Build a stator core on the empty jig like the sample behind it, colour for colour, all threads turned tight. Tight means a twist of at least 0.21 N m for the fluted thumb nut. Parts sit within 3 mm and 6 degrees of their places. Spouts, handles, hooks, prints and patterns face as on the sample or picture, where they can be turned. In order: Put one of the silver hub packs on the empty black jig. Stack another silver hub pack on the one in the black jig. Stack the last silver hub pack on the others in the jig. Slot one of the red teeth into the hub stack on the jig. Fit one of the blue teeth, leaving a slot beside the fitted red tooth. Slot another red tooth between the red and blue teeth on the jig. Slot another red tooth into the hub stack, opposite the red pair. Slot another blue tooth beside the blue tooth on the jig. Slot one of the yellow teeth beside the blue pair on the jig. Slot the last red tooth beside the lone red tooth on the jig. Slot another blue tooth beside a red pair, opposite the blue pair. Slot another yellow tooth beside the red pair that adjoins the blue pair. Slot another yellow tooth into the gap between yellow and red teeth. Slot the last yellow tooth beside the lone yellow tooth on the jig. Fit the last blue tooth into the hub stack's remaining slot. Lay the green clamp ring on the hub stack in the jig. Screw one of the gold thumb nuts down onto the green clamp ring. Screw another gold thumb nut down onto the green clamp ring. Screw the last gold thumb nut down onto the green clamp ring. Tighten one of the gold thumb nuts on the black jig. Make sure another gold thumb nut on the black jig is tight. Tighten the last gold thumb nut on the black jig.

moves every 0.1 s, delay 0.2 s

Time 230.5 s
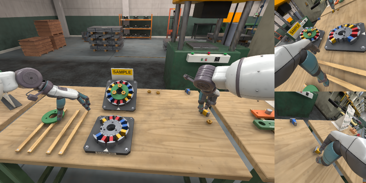C532 R595614390498600501590501543013t521534654i523582655m509554593e637525288 L417612378500600501419501441119t521514652i530372654m505370654e339539268 E504532

hold
hold
R500500500500500499500
hold
hold
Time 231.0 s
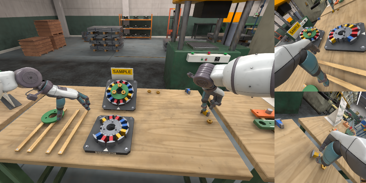C532 R601615391499600500596501529013t521534654i523582655m509554593e635526291 L417612377500600501419501441119t521514652i530372654m505370654e339538268 E504532

hold
R502504501
R504508502501499500500
R504512502
R503514501
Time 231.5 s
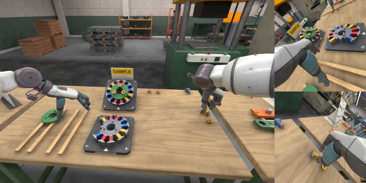C532 R601616391500600500596500529013t521534654i523582655m509554593e634526291 L417612377500600501419501441119t521514652i530372654m505370654e339538268 E504532

R501514500
R500512500
R500507500
hold
hold
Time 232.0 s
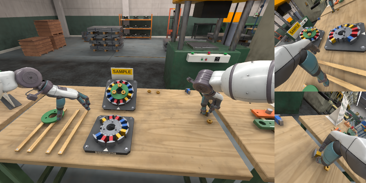C532 R602623392500600500595500530013t521534654i523582655m509554593e635529291 L417612377500600501419501441119t521514652i530372654m505370654e339538268 E504532

hold
Rt500505500i501495500
Rt500506500i501494500
Rt500506500i501494500
Rt500506500i501494500
Rt500501500i501494500
Ri501494500
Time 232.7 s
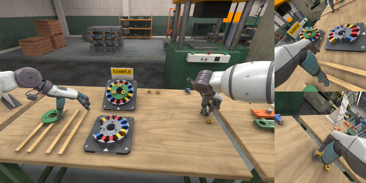C532 R602623392500600501596500530005t522540654i524576655m509554593e635530291 L417612377500600501419501441119t521514652i530372654m505370654e339538268 E504532

Rt501514495i502487495m500500498
Rt503529489i504476489m500499496
Rt504539483i506467483
Rm500500496
Rm500500496
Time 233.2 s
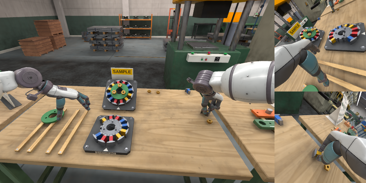C532 R602623392500600501596500530000t521543653i525572655m509554591e635530291 L417612377500600501419501441119t521514652i530372654m505370654e339538268 E504532

Rm500500496
Rm500500496
hold
Rt506535485m500500496
hold
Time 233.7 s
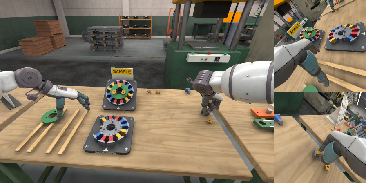C532 R602623392500600501596500530000t520544653i524572655m509554585e635530291 L417612377500600501419501441119t521514652i530372654m505370654e339538268 E504532

R500495500m500500497
R500487500m500501497e501491497
R491476499500499500500e499486498
R477469496500497500500e496482500
R459472492500494500500e492485504
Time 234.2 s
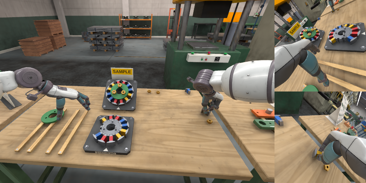C532 R602621392500600501595500530000t521544653i525572655m509554580e635529291 L417612377500600501419501441119t521514652i530372654m505370654e339538268 E504532

R444481490500492500500e486487510
R436492487499490500500e481491515
R435495488500490500500e478492517
R435495488500490500500e475494519
R435495488500490500500e474494519
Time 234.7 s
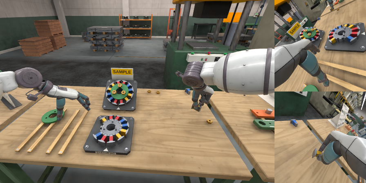C532 R581610388500600501592500540000t521544653i524572655m509555579e630522295 L417612377500600501419501441119t521514652i530372654m505370654e339539268 E504532

R435494488499490501500e472493519
R435495487499491501500e471495519
R435495487500491501500e467496520
R435494488500490500500e464495520
R435495488500490500500e463495519
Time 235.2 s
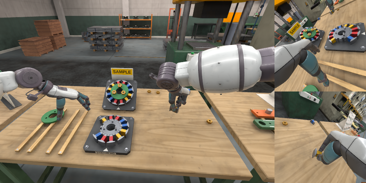C532 R548608381500600501583500555000t521544653i525572655m509555579e616519304 L417612377500600501419501441119t521514652i530372654m505370654e339539268 E504532

R435494488500490501500e460498519
R435494488500490501500t507535484m500501500e460496517
R435494488500490500500e459497516
R435494488500490500500e456497515
R435496487500490500500e455500514
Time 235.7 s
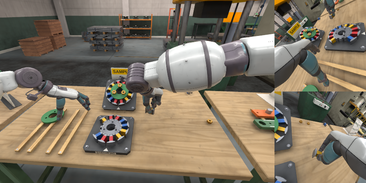C532 R515605375500600501573500569000t521544653i525572655m509555579e596516314 L417612377500600501419501441119t521514652i530372654m505370654e339538268 E504532

R435494488500490501500e453499512
R435495488500491501500e453499510
R436497487500491501500e451499508
R435499487500490501500e450503507
R441503488500490500500e455505505
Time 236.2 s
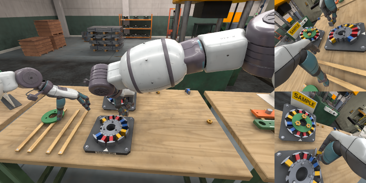C532 R482603369500600501560499580000t521544652i524572655m509556579e572516321 L417612377500600501419501441119t521514652i530372654m505370654e339539268 E504532

R451509491500492500500e461509504
R467514494500495501500e473511503
R485517497e488510502
R498514499
R502506500
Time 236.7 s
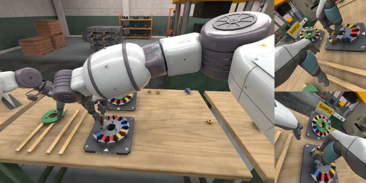C532 R455606364500600500548500588000t521544652i524572655m509556579e551519324 L418612377500600501419501441119t521514652i530372654m505370654e339539268 E504532

hold
hold
R500500500
hold
hold
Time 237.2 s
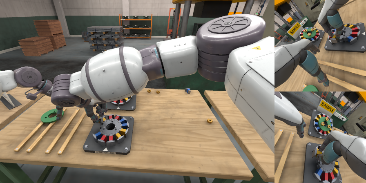C532 R454609363499600500548500588000t521544652i524572655m509556579e550520324 L417611377500600501419501441119t521514652i530372654m505370654e338538268 E504532

hold
Rt507534485
hold
hold
R500501499502500500500
R500502498503501499500
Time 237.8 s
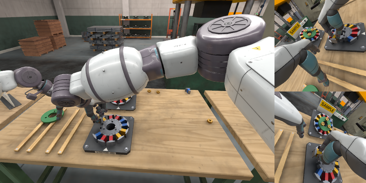C532 R454609363499600500548500588000t521544653i524572655m509556579e550520324 L417611377500600501419501441119t521514652i530372654m505370654e339538268 E504532

R499503497504502499500
R499503498503502499500
R499504498502501500500e498508502
R500505499e502512503 Le500497501
R500505500e503513503
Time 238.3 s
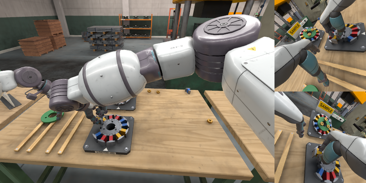C532 R454611363501600505549495587000t521544653i524572655m509556579e548520324 L417611377500600501419501441119t521514652i530372654m505370654e339538268 E504532

R501508499e503518503
hold
R500500500
hold
hold
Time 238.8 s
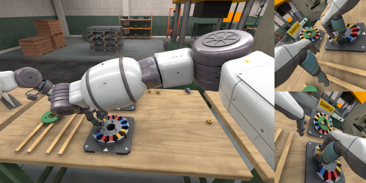C532 R454613363501600505550495587000t521544653i524572655m509556579e549527325 L417612377500600501419501441119t521514652i530372654m505370654e339538268 E504532

hold
hold
hold
R500502500
R500505500
R500507500501500501500
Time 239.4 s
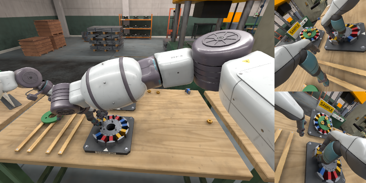C532 R453613363500600505549495587000t521544653i524572655m509556579e549527325 L417612377500600501419501441119t521514652i530372654m505370654e339538268 E504532

R501506500
R501504499
hold
R500502500
hold
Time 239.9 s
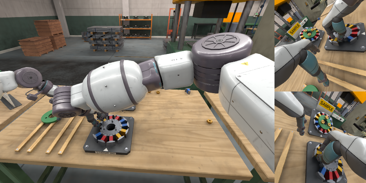C532 R454615363500600506550495587000t522544653i524572655m509556579e550529326 L417612377500600501419501441119t521514652i530372654m505370654e339538268 E504532

Rt506526490i505473488
Rt502509497i501491497
Rt500499500i501500500
Ri500501500
hold
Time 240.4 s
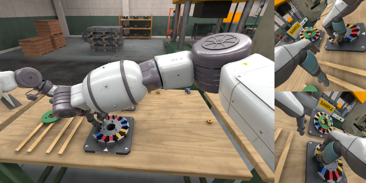C532 R454615363500600506550495587000t521544653i524573655m509556579e550529326 L417612377500600501419501441119t521514652i530372654m505370654e339538268 E504532

Rt500500499i500500499
Rt500498500i500502500
R500501500t500493500i499506500m500499503
Rt500492501i498509500m500499504
Rt500494501i498510500m500499509
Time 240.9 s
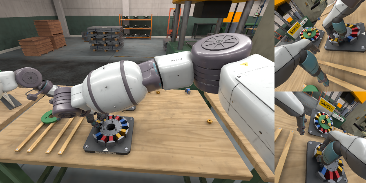C532 R454616363500600506550495587004t521541653i524575655m509556579e550529326 L417612377500600501419501441119t521514652i530372654m505370654e339538268 E504532

Rt500498500i498510500m500500506
Ri498510501
R501500501m500500503
R502496501i498509502m500500503
R502490501
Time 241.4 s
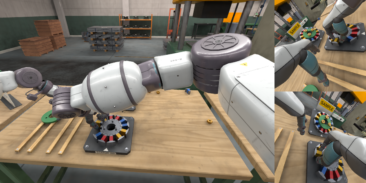C532 R453616363500600506549495587013t521534653i523580653m509555587e549529326 L417612377500600501419501441119t521514652i530372654m505370654e339538268 E504532

R501482501499500500500m500500503
R500478499498500501500i499501500e503488499
R497483491494500502500i500495500m500500502e503492499
R495493484490500502500i501494500e502499500
R497503487492500501500i501495500
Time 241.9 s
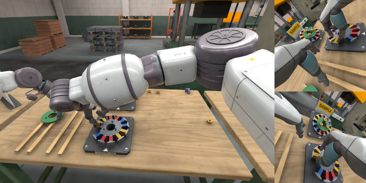C532 R454609362499600505550497587016t521534653i522588655m509554592e551526325 L417612377500600501419501441119t521514652i530372654m505370654e339539268 E504532

R501508495
R503510498
R504510499
R504511498
R503512499
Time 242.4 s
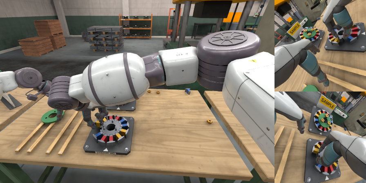C532 R453611357497600496550505587014t521534653i523582655m509555592e552527325 L417612377500600501419501441119t521514652i530372654m505370654e339538268 E504532

R502511499
R502512499499500500500i499500500
hold
hold
Ri499501500
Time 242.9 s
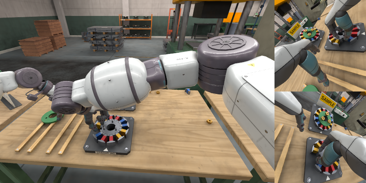C532 R454614357497600497550504587013t521534653i523581655m509555592e553530326 L417612377500600501419501441119t521514652i530372654m505370654e339539268 E504532

R501508499
R501506499i499502500
R501499499
R503490501e503493499
R513480509499503501500e513485498
R526474517501507502500
R541482525501510502500i500499500
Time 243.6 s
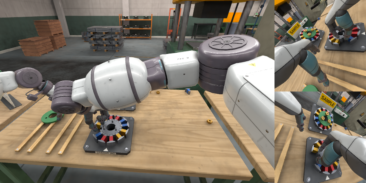C532 R455613357497600496549505587014t521534653i523582655m509555592e554529325 L417612377500600501419501441119t521514652i530372654m505370654e339538268 E504532

R550492532502512503500
R555501536502513503500e541502496
R555504537503513502500e538500494
R554503536503513502500e535501493
R554505534503513502500e534506493
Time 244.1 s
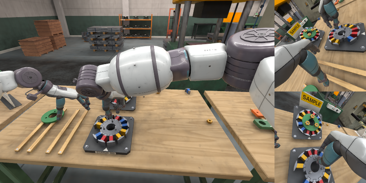C532 R475606370493600499563505577013t521534653i523582655m509555592e570525323 L417612377500600501419501441119t521514652i530372654m505370654e338538268 E504532

R554504535504514502500e533506492
R554504535504513501500e527505493
R554504536504513501500e526504492
R554506534504513501500e524509493
R554504535504514501500e521506493
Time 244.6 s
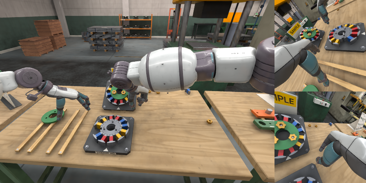C532 R502607389489599507579504561013t521534653i523582655m509555592e587528320 L417612377500600501419501441119t521514652i530372654m505370654e339538268 E504532

R554506534504514501500e518507494
R554503535504513501500e515506495
R553504535504513501500e512507496
R554504535505513500500
R553505534505513500500
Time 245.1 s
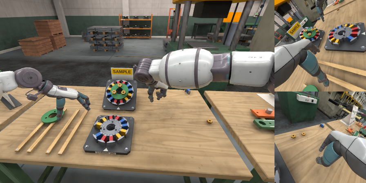C532 R530610407490598515591503541013t521534653i523582655m509555592e597531316 L417612377500600501419501441119t521514652i530372654m505370654e339538268 E504532

R553505535505513500500e503510500
R553504536504513500500e499509501
R553504535504513499500e494508503
R553505535505513499500e491511505
R552505535505513499500e486512507
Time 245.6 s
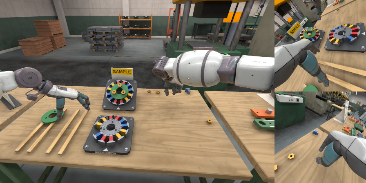C532 R557612425493597524598503519013t521534653i523582655m509555592e600536316 L417612377500600501419501441119t521514652i530372654m505370654e339538268 E504532

R551505535505513499500
R549504534505513499500
R545505531504512498500
R533506523503509498500
R520506515503505498500
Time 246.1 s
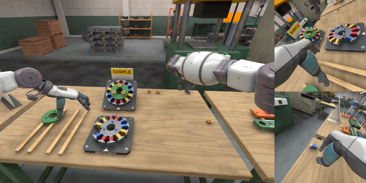C532 R585614443499595531600502496013t521534653i523582655m509555592e592543319 L417612377500600501419501441119t521514652i530372654m505370654e339538268 E504532

R508504507
R502501502502501499500
hold
hold
hold
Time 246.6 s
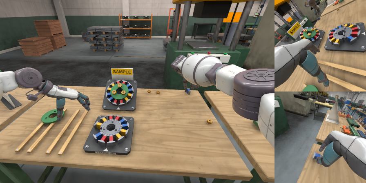C532 R595616450504594534599501487013t521534653i523582655m509555592e583549322 L417612377500600501419501441119t521514652i530372654m505370654e339538268 E504532

hold
hold
R500503501500501500500
R502507501
R502512501500501500500
R501514500500501500500
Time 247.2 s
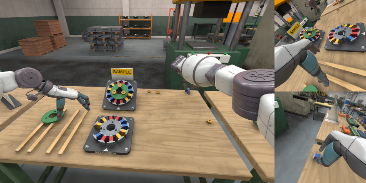C532 R595617450505594534599500486013t521534653i523582655m509555592e583549322 L417612377500600501419501441119t521514652i530372654m505370654e339538268 E504532

R500514500
R500511500
R500507500
hold
hold
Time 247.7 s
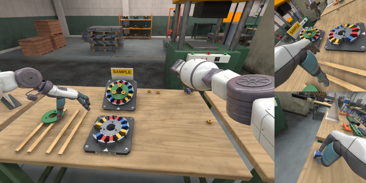C532 R596623450505594534599501485013t521534653i523582655m509555592e580554323 L417612377500600501419501441119t521514652i530372654m505370654e339538268 E504532

hold
Rt500502500i500497500
Rt500504500i500496500
Ri500496500
Rt500503500i500496500
Rt500503500i500496500
Rt500503500i501496500
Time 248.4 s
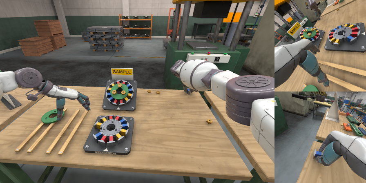C532 R596623450505594534599500485008t521538653i523578655m509555592e580554323 L417612377500600501419501441119t521514652i530372654m505370654e339538268 E504532

Rt500503500i501495500
Rt500503500i501495500
Rt500499500i500499500
Rt501512496i502488495m500500499
Rt503526490i504475489m500499496
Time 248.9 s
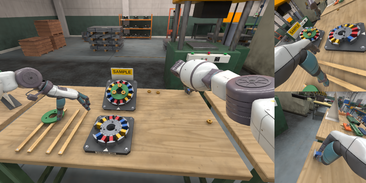C532 R596623450505594534599500485003t521540653i524573655m509555592e580554323 L417612377500600501419501441119t521514652i530372654m505370654e339538268 E504532

Rt504535485i506467483
Rm500500496
Rm500500496
Rm500500496
Rm500500496
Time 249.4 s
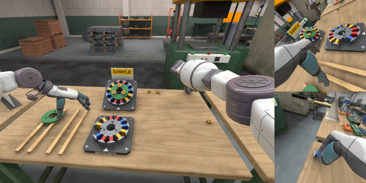C532 R596623450505594534599500485000t521543652i525571654m509554588e580554323 L417612377500600501419501441119t521514652i530372654m505370654e339538268 E504532

hold
Rt505533486m500500496
R500495500
R500487500m500501497
R494477496500498500500e515481498
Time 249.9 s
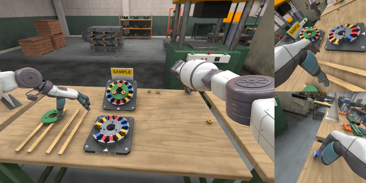C532 R596623450505594534599500485000t521543652i525571654m509554582e580554323 L417612377500600501419501441119t521514652i530372654m505370654e339538268 E504532

R483470488500494500500e532470493
R470471479500490501500e543466487
R461481471500486501500e545472484
R454492467499483501500e540479483
R449497465499481501500t506533486m500501499e533485486
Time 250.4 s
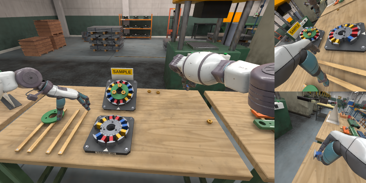C532 R587612445502594535600500494000t521543652i525571654m509555580e591544320 L417612377500600501419501441119t521514652i530372654m505370654e339539268 E504532

R447497465499481501500e527485486
R446496464499480501500e521487489
R447494464500480501500e518489490
R447495464500480501500e514492492
R447495464499481501500e509491494
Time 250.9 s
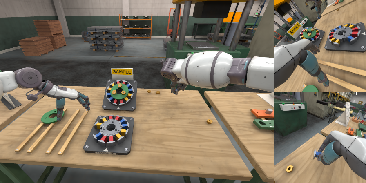C532 R561610427491594534596500527000t521543652i525571654m509556579e607535312 L417612377500600501419501441119t521514652i530372654m505370654e339538268 E504532

R446495464499481501500e505491496
R446496464499480501500e502492498
R447497465499480500500e501496499
R447496465499480500500t507533486i505468484e499496500
R446494465500481501500e497495501
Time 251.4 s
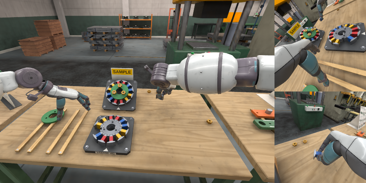C532 R534607409480594529582500557000t521543652i525571654m509556579e611530310 L417612377500600501419501441119t521514652i530372654m505370654e339538268 E504532

R446494465500481501500e495494502
R447496464500481501500e491495504
R446495465499480501500e490494505
R446495465499480501500e487496506
R447495466500481501500e486497507
